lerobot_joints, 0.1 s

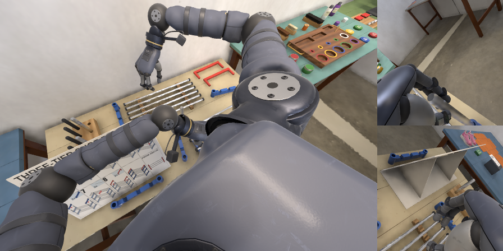R joints 69 66 -71 98 116 -76 -68, 467 -276 253, -1 0 -100, -9 100 0, 32, tips 15 23 124, 24 70 125, 6 70 125, -10 40 66, -21 39 59. L joints 60 -10 -94 101 88 -58 -35, 144 -221 186, -15 -7 -99, 74 65 -16, 7, tips 15 -33 124, 24 -56 126, 7 -54 125, -10 -43 56, -22 -42 51. Torso joints 692. Base. Head -50 63. Camera 91 -49 684, 29 -35 -89, -77 -64 0
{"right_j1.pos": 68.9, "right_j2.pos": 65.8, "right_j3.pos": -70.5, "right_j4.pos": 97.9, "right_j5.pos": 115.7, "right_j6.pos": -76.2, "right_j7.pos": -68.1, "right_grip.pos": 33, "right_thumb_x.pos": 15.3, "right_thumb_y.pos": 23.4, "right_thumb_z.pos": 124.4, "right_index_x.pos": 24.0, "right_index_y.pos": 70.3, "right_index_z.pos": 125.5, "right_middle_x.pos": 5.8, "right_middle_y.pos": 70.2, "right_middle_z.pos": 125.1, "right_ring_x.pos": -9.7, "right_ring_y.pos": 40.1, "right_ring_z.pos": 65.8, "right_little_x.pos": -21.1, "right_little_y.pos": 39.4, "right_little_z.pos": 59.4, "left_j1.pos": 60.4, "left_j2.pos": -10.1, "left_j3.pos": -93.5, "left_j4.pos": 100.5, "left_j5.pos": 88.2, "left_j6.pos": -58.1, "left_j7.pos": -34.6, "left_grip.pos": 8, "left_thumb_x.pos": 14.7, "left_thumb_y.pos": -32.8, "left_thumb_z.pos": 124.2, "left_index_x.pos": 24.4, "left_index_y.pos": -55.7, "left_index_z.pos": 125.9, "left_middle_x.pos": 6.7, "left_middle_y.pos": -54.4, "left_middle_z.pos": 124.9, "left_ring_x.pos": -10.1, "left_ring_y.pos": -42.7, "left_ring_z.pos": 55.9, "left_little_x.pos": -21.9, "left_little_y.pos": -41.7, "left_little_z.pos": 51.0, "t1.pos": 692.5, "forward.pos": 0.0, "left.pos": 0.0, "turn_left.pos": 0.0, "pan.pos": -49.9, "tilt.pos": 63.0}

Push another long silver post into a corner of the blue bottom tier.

{"right_j1.pos": 68.7, "right_j2.pos": 65.9, "right_j3.pos": -70.5, "right_j4.pos": 97.9, "right_j5.pos": 115.7, "right_j6.pos": -76.1, "right_j7.pos": -68.3, "right_grip.pos": 33, "right_thumb_x.pos": 15.4, "right_thumb_y.pos": 23.1, "right_thumb_z.pos": 124.4, "right_index_x.pos": 24.0, "right_index_y.pos": 71.2, "right_index_z.pos": 125.5, "right_middle_x.pos": 5.8, "right_middle_y.pos": 70.3, "right_middle_z.pos": 125.1, "right_ring_x.pos": -9.8, "right_ring_y.pos": 40.0, "right_ring_z.pos": 65.8, "right_little_x.pos": -21.7, "right_little_y.pos": 39.3, "right_little_z.pos": 58.8, "left_j1.pos": 58.7, "left_j2.pos": -10.0, "left_j3.pos": -92.8, "left_j4.pos": 100.3, "left_j5.pos": 86.9, "left_j6.pos": -59.5, "left_j7.pos": -34.9, "left_grip.pos": 0, "left_thumb_x.pos": 17.1, "left_thumb_y.pos": -44.9, "left_thumb_z.pos": 120.5, "left_index_x.pos": 22.9, "left_index_y.pos": -47.8, "left_index_z.pos": 123.0, "left_middle_x.pos": 6.2, "left_middle_y.pos": -51.4, "left_middle_z.pos": 123.2, "left_ring_x.pos": -10.2, "left_ring_y.pos": -42.6, "left_ring_z.pos": 55.9, "left_little_x.pos": -21.3, "left_little_y.pos": -40.8, "left_little_z.pos": 51.3, "t1.pos": 693.4, "forward.pos": 0.2, "left.pos": 0.0, "turn_left.pos": 0.0, "pan.pos": -49.9, "tilt.pos": 63.0}
